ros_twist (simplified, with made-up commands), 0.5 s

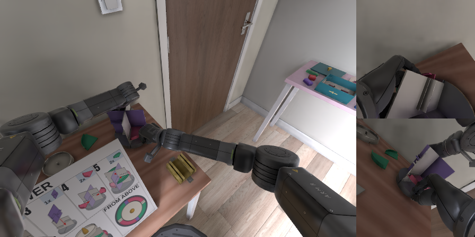R 466 209 48, 18 27 -95, 52 79 32, 0, tips 15 43 125, 24 53 126, 6 51 126, -10 41 63, -22 40 57. L 575 368 82, -7 10 -99, -47 -88 -6, 0, tips 16 -41 124, 24 -53 126, 6 -54 125, -10 -43 55, -22 -42 51. Base. Head 7 48. Camera 73 12 672, 66 8 -75, 13 -99 0

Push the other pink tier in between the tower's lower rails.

right_twist: {linear: {x: 0.013, y: 0.020, z: 0.001}, angular: {x: 0.00, y: 0.00, z: 0.00}}
right_gripper: {position: 0.000}
right_thumb: {thumb_x: 0.000, thumb_y: 0.000, thumb_z: 0.000}
right_index: {index_x: 0.000, index_y: 0.000, index_z: 0.000}
right_middle: {middle_x: 0.000, middle_y: 0.000, middle_z: 0.000}
right_ring: {ring_x: 0.000, ring_y: 0.000, ring_z: 0.000}
right_little: {little_x: 0.000, little_y: 0.000, little_z: 0.000}
left_twist: {linear: {x: -0.019, y: -0.029, z: -0.003}, angular: {x: 0.00, y: 0.00, z: 0.00}}
left_gripper: {position: 0.000}
left_thumb: {thumb_x: -0.001, thumb_y: 0.004, thumb_z: 0.002}
left_index: {index_x: 0.000, index_y: 0.000, index_z: 0.000}
left_middle: {middle_x: 0.000, middle_y: 0.000, middle_z: 0.000}
left_ring: {ring_x: 0.000, ring_y: 0.000, ring_z: 0.000}
left_little: {little_x: 0.000, little_y: 0.000, little_z: 0.000}
cmd_vel: {linear: {x: 0.000, y: 0.000}, angular: {z: 0.000}}
head: {pan: 0.00, tilt: 0.00}
